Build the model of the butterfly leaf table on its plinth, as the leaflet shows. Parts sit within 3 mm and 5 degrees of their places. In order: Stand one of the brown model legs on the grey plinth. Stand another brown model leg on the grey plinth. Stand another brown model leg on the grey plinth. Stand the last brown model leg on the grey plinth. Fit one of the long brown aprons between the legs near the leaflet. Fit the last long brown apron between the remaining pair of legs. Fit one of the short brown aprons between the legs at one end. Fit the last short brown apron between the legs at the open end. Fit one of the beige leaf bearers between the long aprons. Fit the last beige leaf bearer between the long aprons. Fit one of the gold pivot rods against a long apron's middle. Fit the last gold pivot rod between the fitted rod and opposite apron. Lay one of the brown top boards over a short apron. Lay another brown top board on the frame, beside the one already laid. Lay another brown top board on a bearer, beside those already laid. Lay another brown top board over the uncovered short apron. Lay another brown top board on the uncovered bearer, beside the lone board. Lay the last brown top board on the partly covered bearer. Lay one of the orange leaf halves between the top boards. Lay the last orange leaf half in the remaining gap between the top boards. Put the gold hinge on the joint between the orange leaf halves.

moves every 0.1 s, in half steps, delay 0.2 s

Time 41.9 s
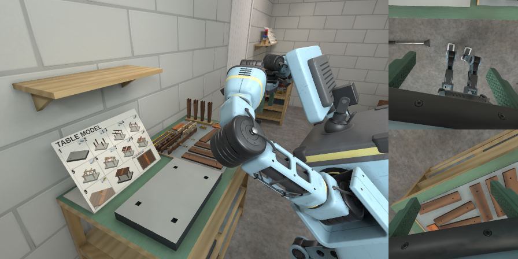C526 R589588487499600500436500423110e656560514 L547588418500600501563499578110e526560349

hold
R500496500e494506504 L500496500e495504504
R501484498e483514511 L501484498e489508512
R501470498e476512512 L500470500e486502518
R500458500502500501500e476500508 L500458500e488492519
R500448500e482482500 L501448498502500501500e493484519
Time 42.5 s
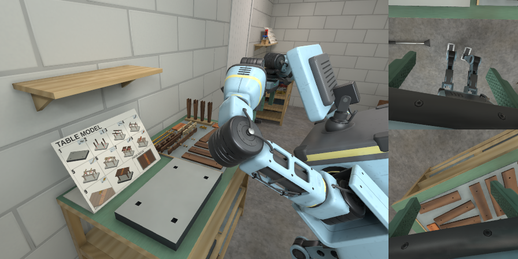C526 R589585487499600500436500423110e654562515 L547585417500600501563499578110e525561350

R501448498e493468496 L501450498e496478516
R503452499e501460494 L501454498e502468510
R500460500e505460496 L502460501e505462503
R500462500500500500500e505460496 L502460501e505460498
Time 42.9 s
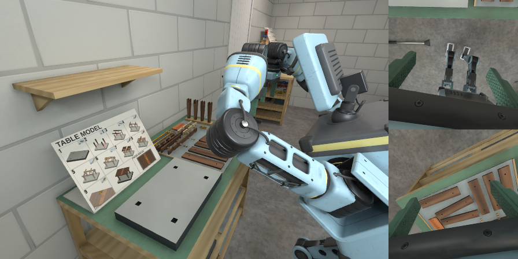C526 R590573487499600501436500423110e651556515 L547573417499600502563499578110e523555354

R501456498e505456494 L501456498e508456497
R501456498e506456492 L501456498e509456496
R500460500e505460494 L501462498e508460497
R500460500e504460493 L500460500e508458497
